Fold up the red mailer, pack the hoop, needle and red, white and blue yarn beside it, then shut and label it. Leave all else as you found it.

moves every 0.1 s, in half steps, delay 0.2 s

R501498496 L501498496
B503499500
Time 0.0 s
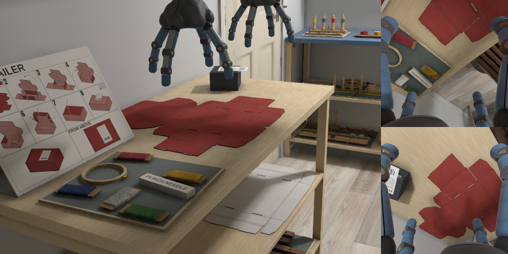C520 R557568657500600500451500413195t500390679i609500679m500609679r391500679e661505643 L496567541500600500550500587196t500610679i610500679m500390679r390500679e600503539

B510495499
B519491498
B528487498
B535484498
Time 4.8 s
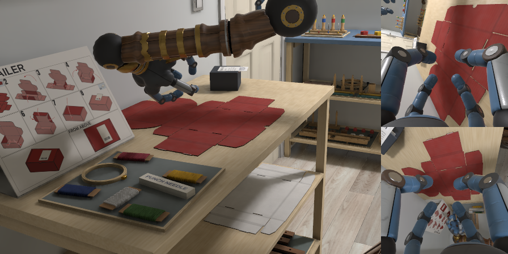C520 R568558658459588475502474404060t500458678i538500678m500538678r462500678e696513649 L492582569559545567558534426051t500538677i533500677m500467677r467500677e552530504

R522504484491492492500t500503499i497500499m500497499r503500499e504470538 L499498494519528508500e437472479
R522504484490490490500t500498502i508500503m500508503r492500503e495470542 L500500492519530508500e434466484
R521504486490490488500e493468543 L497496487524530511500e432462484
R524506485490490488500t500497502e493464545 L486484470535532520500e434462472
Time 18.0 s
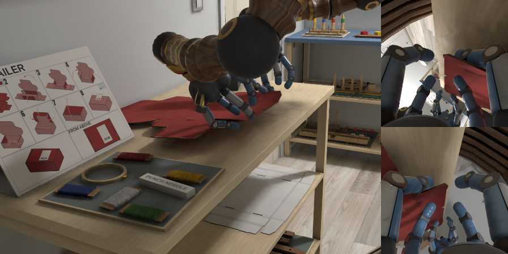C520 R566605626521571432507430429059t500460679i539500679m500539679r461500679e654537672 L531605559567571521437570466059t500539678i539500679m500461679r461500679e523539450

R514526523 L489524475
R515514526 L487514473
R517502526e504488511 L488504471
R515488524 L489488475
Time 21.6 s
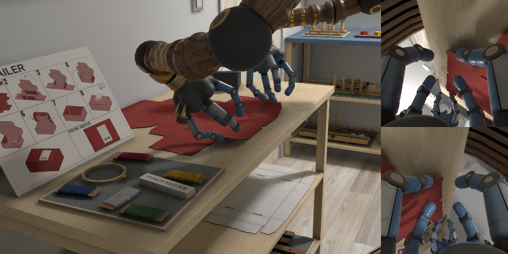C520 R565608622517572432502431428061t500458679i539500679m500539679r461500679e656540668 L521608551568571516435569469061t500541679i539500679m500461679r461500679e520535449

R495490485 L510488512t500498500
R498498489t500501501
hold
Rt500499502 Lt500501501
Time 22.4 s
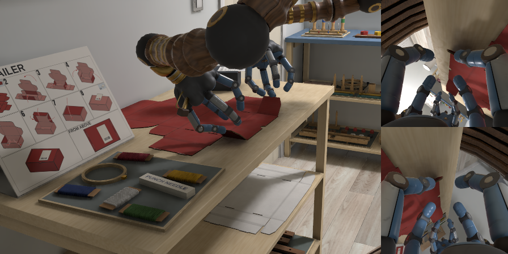C520 R563604620516572432502431427056t500463678i539500679m500539679r461500679e655539669 L522604553568571516435569469058t500538678i539500679m500461679r461500679e519534449

R485480466t500495501 L521480527
R481484463 L524482532
R480486459t500495502 L527486538t500504502
R478488459t500498501 L528490541
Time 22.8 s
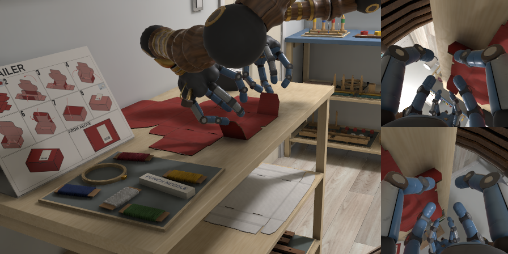C520 R561600616516572432502431428057t500463678i539500679m500539679r461500679e653539669 L524600557568571516435569469058t500538678i539500679m500461679r461500679e518534451

R476492458 L528496541t500502501e491504531
R478502461 L527504538
R481514463t500501499 L524514534t500500499
R482524468t500502499e476508489 L521524529
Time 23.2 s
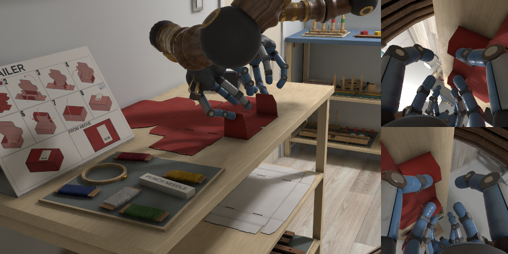C520 R555598607517571432503430428063t500457680i539500679m500539679r461500679e647541667 L530598566569571516435570470061t500542680i539500679m500461679r461500679e516535457

R485530472t500502499e478506489 L517530524t500499499
R492534482t500502499 L513534517
R497536487 L510536510
R499534494 L505532505
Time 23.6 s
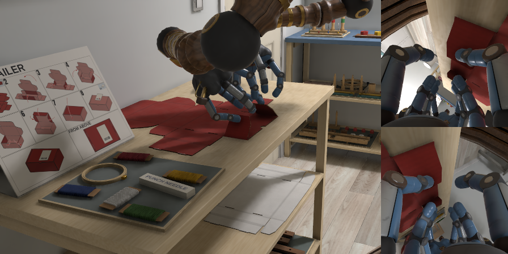C520 R551603600517571431503430429060t500459679i539500679m500539679r461500679e642543665 L534603573569571516435570470061t500541679i539500679m500461679r461500679e517538463

R501526496 L504526501t500500501
R502516500t500499501 L502518498
R502506500
R502486500 L500486498
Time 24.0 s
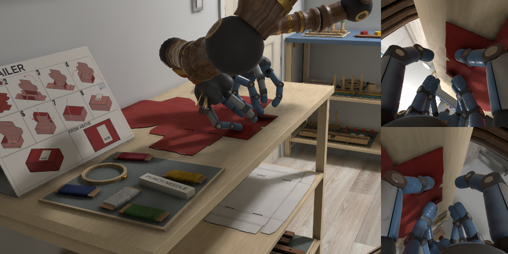C520 R550610598517571431503430429059t500461678i539500679m500539679r461500679e641545662 L535611574569570516435570470059t500539679i539500679m500461679r461500679e519540466

R504466503t500498501 L499466496
R513458517 L490456481t500501500
R524460534 L481460463t500501500e488478469
R533470548 L472470449
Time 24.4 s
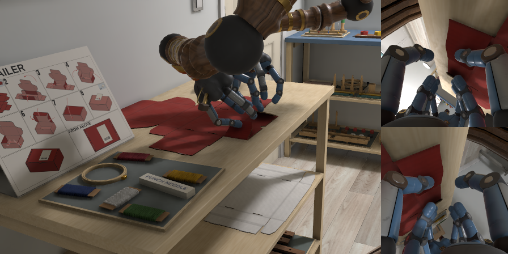C520 R550606599516571431503430428059t500460679i539500679m500539679r461500679e642545662 L535606573569571516435570470059t500539679i539500679m500461679r461500679e519540465

R536480554 L465480444
R530478563t500500499e523478527 L456478446
R518472569500502500500e516472532 L447472452500500500500
R502474578500510500500 L432474463500490502500
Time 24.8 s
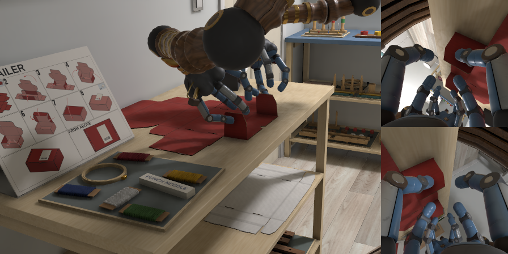C520 R557600610516571431503430428060t500460679i539500679m500539679r461500679e649542667 L527600562569571517435570470060t500540679i539500679m500461679r461500679e518536456

R487480581502522502500 L421482477502476502500
R464494576503546505500 L416494501505454505500e519502469
R443506566505566507500 L416506521504436509500
R432512561506572509500 L413512533506428511500
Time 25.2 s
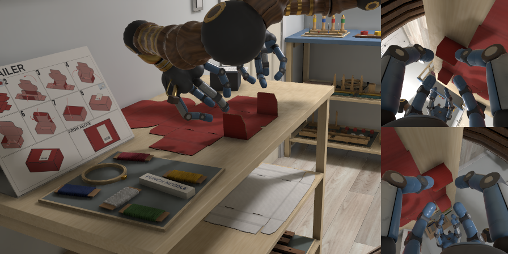C520 R555595628505572431494431428060t500460678i539500679m500539679r461500679e655537672 L511596556564572527439569462060t500540679i539500679m500461679r461500679e517532449

R426516560508574512500 L412514539508424512500
R424516562508576512500e532542445 L412516541508424510500e559544492
R422516561508576512500 L411516543508424512500
R422516559508576512500 L411516545506422511500
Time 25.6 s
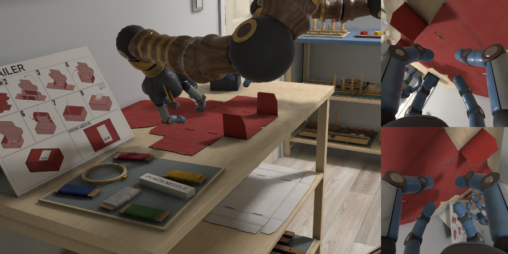C520 R538598643464573442460432438060t500460678i539500679m500539679r461500679e665544663 L490599565535573558462568437060t500540679i539500679m500461679r461500679e528538442

R423516553508574512500 L417516544506426511500
R437526538508560510500 L440526541506442511500
R456538517507540508500 L466538534504460509500
R475540501504522503500 L489540522503478505500
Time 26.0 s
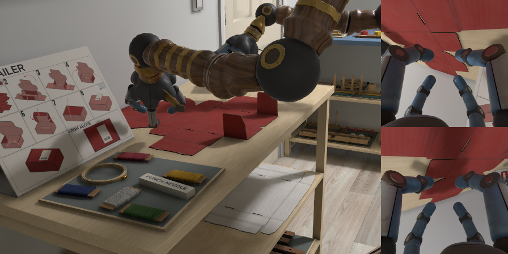C520 R520603657436572473438431463060t500460678i539500679m500539679r461500679e667554649 L469603575495572569495569428060t500540679i539500679m500461679r461500679e540548446

R489534492 L503534515
R496528489 L506528509
R500524492 L507522506
R499512494
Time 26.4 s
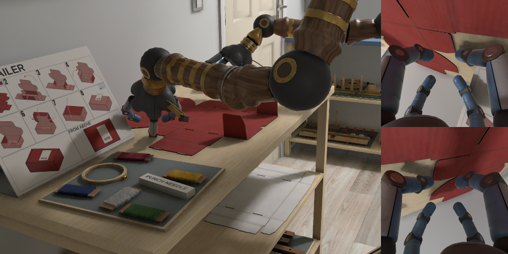C520 R515611658432571483435430471060t500460678i539500679m500539679r461500679e663560639 L466611579484571569503570429060t500540679i539500679m500461679r461500679e547555452

L504502501
Rt500500501 Lt500501500
hold
R500500498
R497500495t500499501 L505500503
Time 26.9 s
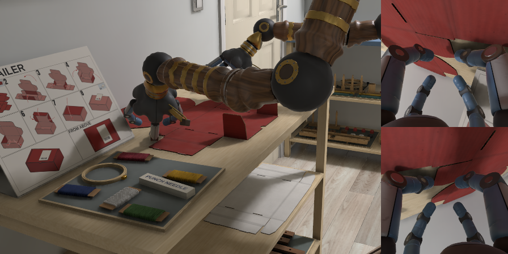C520 R515613657431571484435430471059t500461678i539500679m500539679r461500679e663560638 L466613579484570569503570429059t500539679i539500679m500461679r461500679e548556454

R496502491t500498501 L507500508t500502501
R496500489 L508500510t500503501
R496500489t500497501 L509498508
R496498491t500497501 L507496508
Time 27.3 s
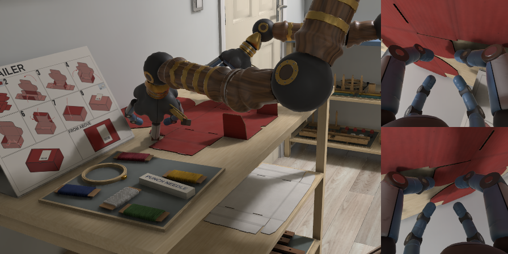C520 R514614656431571484435430471058t500462679i539500679m500539679r461500679e662561637 L467614581484571569503570429058t500538678i539500679m500461679r461500679e548556454

R498496491500498502500 L507496506t500503501
R498494491500498502500t500497501 L507494506
R498492491 L507492506
R498490491 L507490506
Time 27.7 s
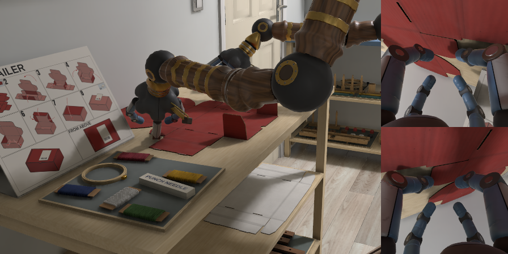C520 R513613655431571484435430470060t500460679i539500679m500539679r461500679e662561637 L468613582484571569503570429061t500541679i539500679m500461679r461500679e548556455

R498488491t500502500 L505488505t500498500
Rt500504499 L505490505t500496499
R499496494t500505498 Lt500494499
Rt500506498 Lt500493498
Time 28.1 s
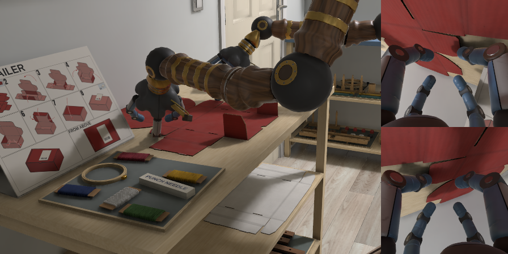C520 R513611655432571484435431470065t500455681i539500679m500539679r461500679e662561637 L468611582484571568502570428065t500545680i539500679m500461679r461500679e548556455

Rt500506498 Lt500492498
Rt500507498 Lt500492498
Lt500492498
Rt500507498 Lt500492498
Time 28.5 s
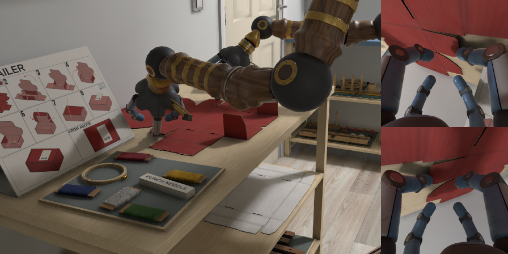C520 R513611655432571484435431469063t500457680i539500679m500539679r461500679e662561638 L468611582483571568502569428063t500543680i539500679m500461679r461500679e548556455

Rt500507498
Lt500493497
Rt500507498
hold
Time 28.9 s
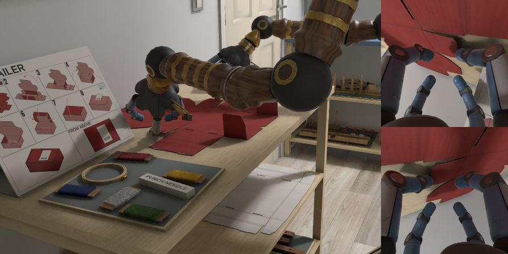C520 R513611655432571484435431469061t500459679i539500679m500539679r461500679e662561638 L468611582483571568502569428060t500540679i539500679m500461679r461500679e548556454

Lt500494498
hold
R499498494 L508498510
R501498496 L510498512t500495499
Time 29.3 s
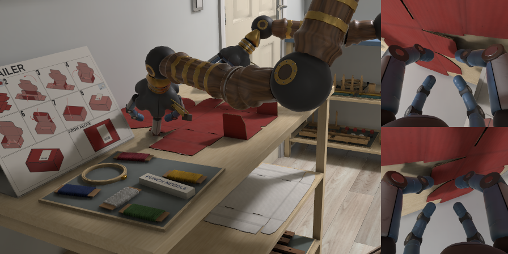C520 R513611655432571484435431469060t500460679i539500679m500539679r461500679e662561638 L468611582483571568502569428059t500539678i539500679m500461679r461500679e547556454

R502500500 L513498515
R505500503 L514498519
R507498506 L516498522
R505498505 L516498520
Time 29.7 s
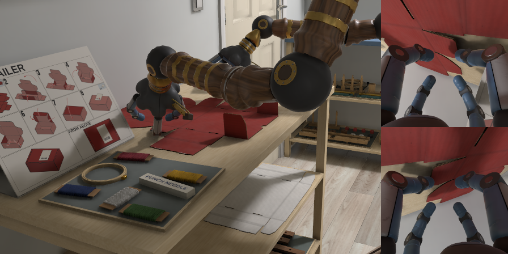C520 R514611656432571484435431469059t500461679i539500679m500539679r461500679e662560638 L468611583483571568502569428059t500539679i539500679m500461679r461500679e548556455

R504500501 L515498517
R503498496t500504499 L511496515
R500492492 L510492510
R497486487 L511486508
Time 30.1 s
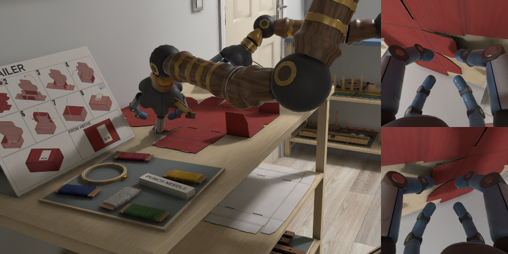C520 R515611659432571484435431469059t500461679i539500679m500539679r461500679e663560639 L470611586483571568502569428059t500539679i539500679m500461679r461500679e548557457

R495484485 L512482511
R493480484 L512480513
R494478482t500504499 L513478515t500496498
R492478482 L515476517
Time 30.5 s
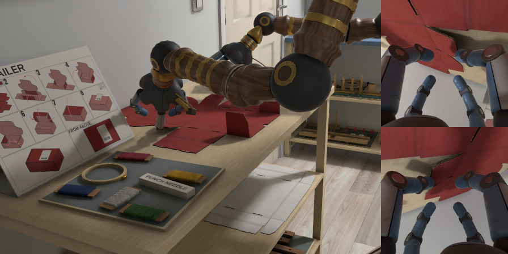C520 R515608659432571485435431469059t500461679i539500679m500539679r461500679e664560639 L471608586483571568502569428059t500539679i539500679m500461679r461500679e548557457

R488476479 L516476520t500497499
R486476477t500501500 L515476524t500499500
R485476474 L519474526t500501501
R487476475t500499501 L517476524
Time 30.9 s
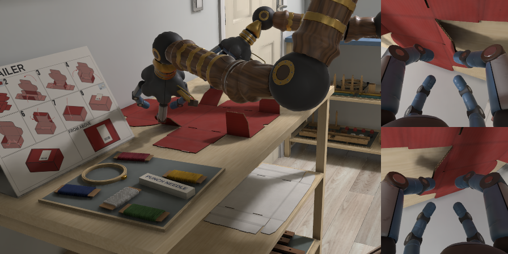C520 R514603655432571484435431469056t500464678i539500679m500539679r461500679e663559640 L473603589484571568502569428055t500535677i540500679m500461679r461500679e547557457

R492484482t500498501 L511486515t500503502
Rt500497501 L507494506
Lt500504502
Rt500497501
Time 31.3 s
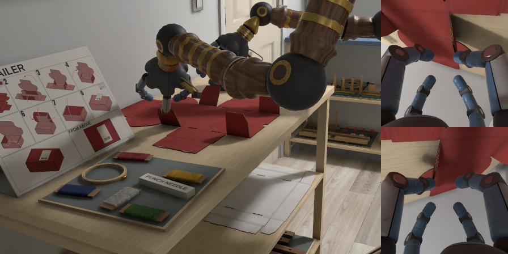C520 R511599652432571484435430470056t500463678i539500679m500539679r461500679e661560639 L475599593484571568503570428056t500536678i539500679m500461679r461500679e546557459

R499498494t500496501 L504498503t500505502
R489492475 L513492517t500505502
R479486455 L524486534t500505501
R474492448t500496501 L530492541t500505501
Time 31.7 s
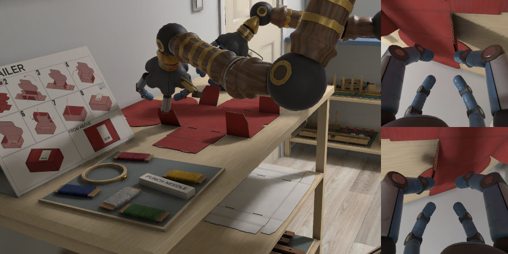C520 R511598651431571484435430470058t500462678i539500679m500539679r461500679e661560639 L475598593484571569503570429058t500538679i539500679m500461679r461500679e547557459

R475500456500502500500t500496501 L530502541t500505501
R477508463 L527510538t500503501e499504524
R481516465t500499500 L524516534
R484524468 L519524528t500500501
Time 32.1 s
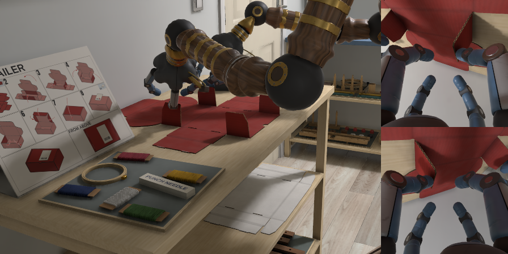C520 R505597641432571484435430470062t500458679i539500679m500539679r461500679e656562636 L481598602484571569503570429062t500542679i539500679m500461679r461500679e547559465

R487530473t500501500 L517530524t500499500
R490534480 L513534517
R495536487t500501500 L510536510t500499499
R499532494 L505532503t500499499
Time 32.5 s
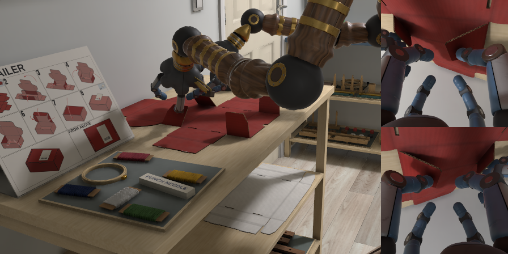C520 R501604635431571484435430470061t500459679i539500679m500539679r461500679e653563632 L485604608484571569503570429062t500542680i539500679m500461679r461500679e548560469

R502526498 L502524500
R502516500 L502516498
R502506500 L502508498
R502486498 L500486498t500501501
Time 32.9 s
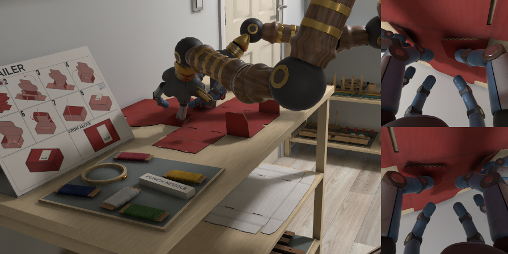C520 R500610634431571484435430470059t500460679i539500679m500539679r461500679e652564630 L486610610484571569503570429059t500539678i539500679m500461679r461500679e550561471

R504466501 L499466496
R513458517 L490456481
R523458536 L481458463
R532468550 L472470449
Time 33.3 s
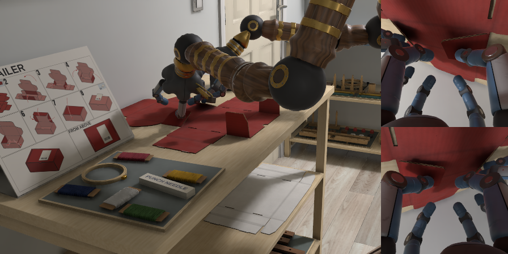C520 R501607634431571484435430470060t500460679i539500679m500539679r461500679e652564631 L485607609484570569503570429060t500540679i539500679m500461679r461500679e549561470

R536476551e526486534 L470478447
R532458533 L482466459
R527436506500500498500 L499448473500502502500
R529446467503502478500 L519448475495506505500
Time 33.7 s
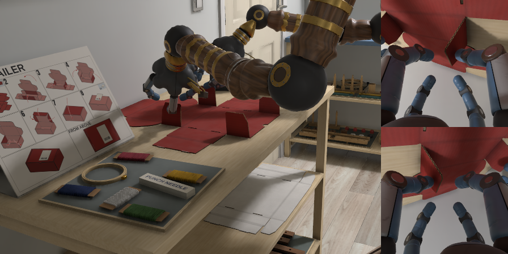C520 R508599645431571484435430470060t500460679i539500679m500539679r461500679e657562636 L479600598483570569503570429060t500540679i539500679m500461679r461500679e548559463

R533468441507506458500 L532456472490512508500
R531488431508508453500 L539474471485522511500
R527504430507508455500e423474543 L545492473480528516500
R525510430507508455500t500501500e413456563 L549500473480532518500
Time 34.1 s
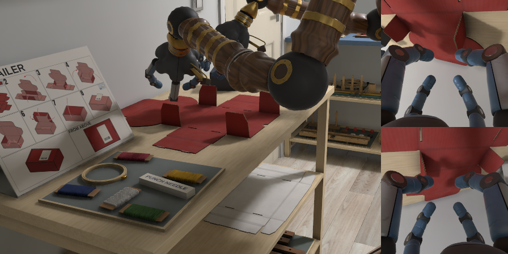C520 R515590637446584488421445471060t500460679i539500679m500539679r461500679e655559641 L484589593484573567494567426060t500540679i539500679m500461679r461500679e547556457

R524514436508508453500e399442571 L551502472480532518500
R523516439508506453500e387436562 L551504470478532518500
R521520441507506455500e387440544 L553506470478532518500
R519536449505506466500e418466511 L562506466475536521500
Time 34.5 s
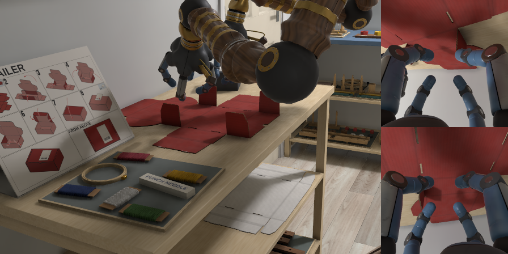C520 R521593623477597496406477474059t500461679i539500679m500539679r461500679e637551653 L494590586488581558468552421060t500540679i539500679m500461679r461500679e540550450

R516556461503504478500 L574506460470542526500
R513570476 L580506460468546528500
R506576491 L580508460468546528500
R504564499 L580510460468546528500
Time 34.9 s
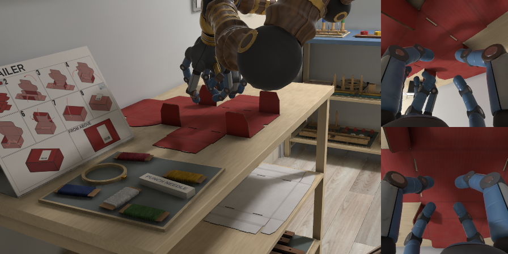C520 R526603613500600500403500477059t500461679i539500679m500539679r461500679e621544656 L508592577487589544437527427060t500540679i539500679m500461679r461500679e532542444

R502546500 L580510460468546526500
R502532500 L576508461468544526500
R502524500 L571508464470540524500
R502520500e496498501 L561508470475534519500
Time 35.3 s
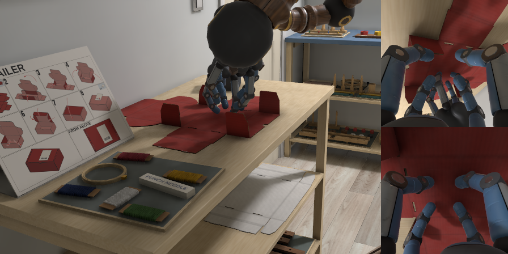C520 R526617613500600500403500477059t500461679i539500679m500539679r461500679e623548652 L525594567479594528413496451060t500540679i539500679m500461679r461500679e519532445

R504518501500500500500 L546506477481524514500
R504520501t500499500 L525504489488514508500
L509502498495504503500
hold
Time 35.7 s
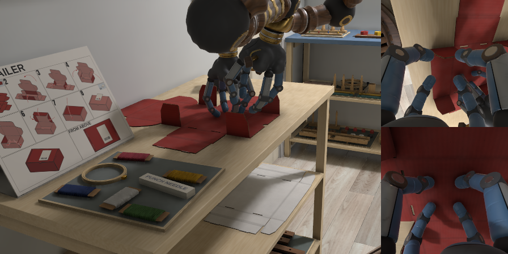C520 R526619613500600500403500477059t500461678i539500678m500540679r461500679e623548652 L536595561471594519406476474060t500540679i539500679m500461679r461500679e511527454

Rt500499501
Rm500501501
Rt500499501r499500501
Ri501500501 L502498502
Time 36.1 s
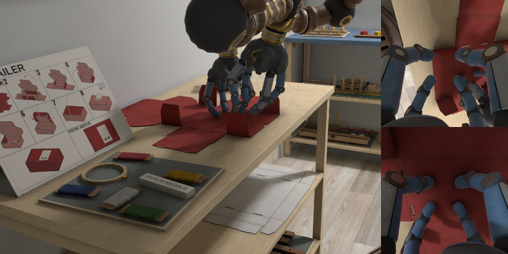C520 R526619613500600500403500477059t500461678i540500678m500539678r461500678e623548652 L536595561471594518406476474060t500540679i539500679m500461679r461500679e510528456

hold
Rt500498501
L502500502
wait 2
Rt500498502i501500502 L497518505t500494499i496500500m500504500r504500500
Rm500502502r499500502 L490538510t500488499i490500500m500510500r510500500e508508500
L487544512t500488500i488500500m500512500r512500500e508510500
L488544510t500499500i498500500m500501500r501500500e506508501
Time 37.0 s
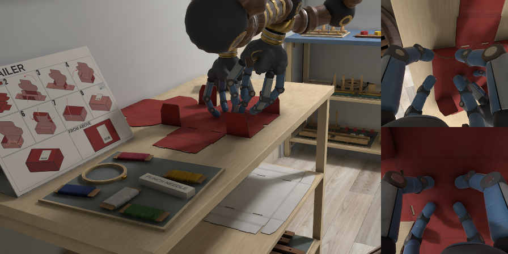C520 R526619613500600500403500477059t500461678i540500678m500539678r461500678e622548652 L536597561471594518406476474058t500539679i539500679m500461679r461500679e510528456

Rt500497501 L488544510t500492497i488500495m500512495r512500495e505508503
Rr498500501 L490540510t500497500i498500500m500503500r503500500
Ri502501501 L494522507i497500501
Lt500501501i501500501m500499501r499500501
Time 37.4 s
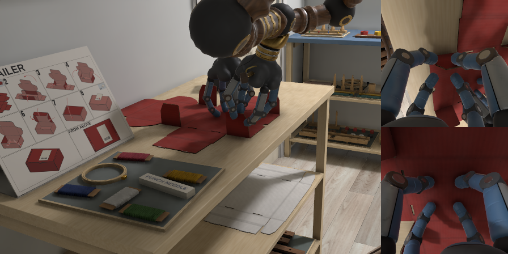C520 R526619613500600500403500477059t500461679i539500679m500539679r461500679e622548652 L533608564471594518406476474040t500529678i529500678m500470678r470500678e512530457

Rt500497501 L500498500t500488494i483500491m500517491r517500491
Rm500503501 Lt500499500i499500500m500501500r501500500
Lt500496499i494500498m500506498r506500498
Lt500495497i492500496m500508496r508500496
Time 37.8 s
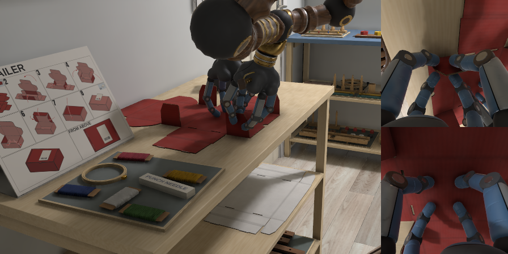C520 R526619613500600500403500477059t500461679i539500679m500539679r461500679e623548652 L532611564471594518406476474027t500523677i523500676m500477676r477500676e512531457

Lt500499502i501500503m500499503r499500503
Rt500496501m499503501r497501501 Li503500504
Lt500502504i510500505m500495505r495500505
Rm499504501 L502500500t500497501m500502502r502500502
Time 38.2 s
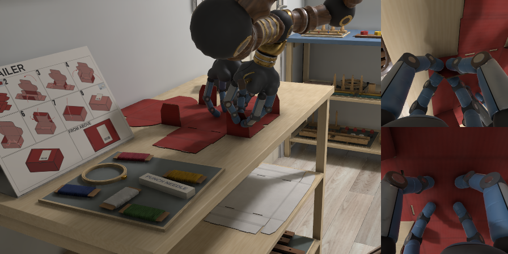C520 R526619613500600500403500477059t500461679i539500679m500539679r461500679e622548652 L532611564471594518406476474013t500517675i516500674m500485674r485500674e512531457

Lt500495500m500504500r504500500
Lt500494500m500505500r505500500
Lt500495500m500506500r506500500
Rt500496502 Lt500496500m500505500r505500500
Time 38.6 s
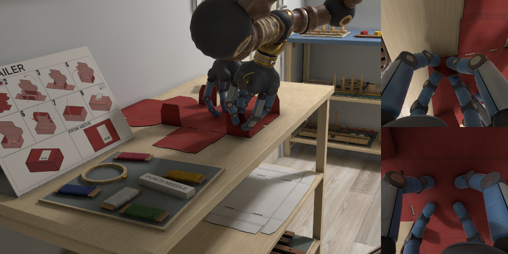C520 R526619613500600500403500477059t500461678i539500679m500539679r460500678e623548652 L532611564471594518406476474018t500518679i524500679m500481679r481500679e512531457

Ri503501502 Lt500496498i494500498m500505497r505500497
Lt500490494i485500493m500513491r513500491
Rt500495502 Lt500485490i478500488m500520486r520500486
Lt500485490i481500489m501520487r520501487
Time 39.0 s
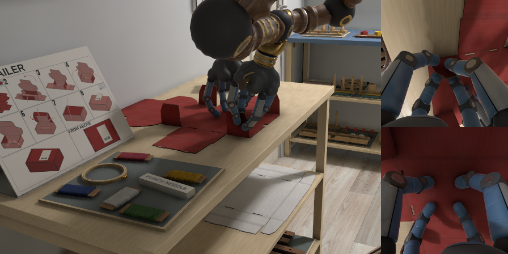C520 R526619613500600500403500477059t500461679i539500679m500540678r460500678e622548652 L532611564471594518406476474008t500514680i525500679m500486679r486500679e512531457

Rr497500502 L502496502i490500494m501519488r518501488
L499490504i492499495r518502488
Rm500504502 L494486507
L487482512498500498500
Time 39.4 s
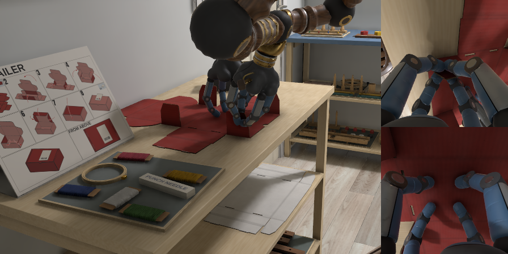C520 R526619613500600500403500477059t500461679i539500679m500540678r460500678e622548652 L532611565471594518406476474004t500511678i512501673m500488677r488499677e512531457

Rt500494502 L481478514497500495500
L474476517497500495500
L469478520492500488500
Rr496501502 L467482522486500479500i493498496r518504488
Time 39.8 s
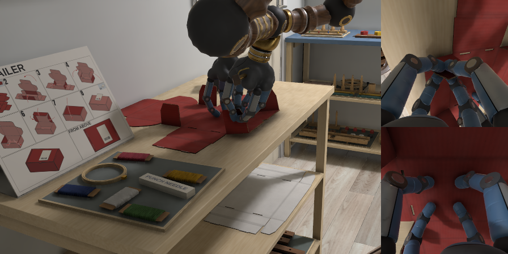C520 R526619613500600500403500477059t500461679i539500679m500540679r461500679e622548652 L529608567473595516406478475003t500511678i512501672m500488677r488499677e511530459

Ri504500502 L465488521482500470500
L463492523479500463500
L460496524476500460500e479492561
L460502524476500460500
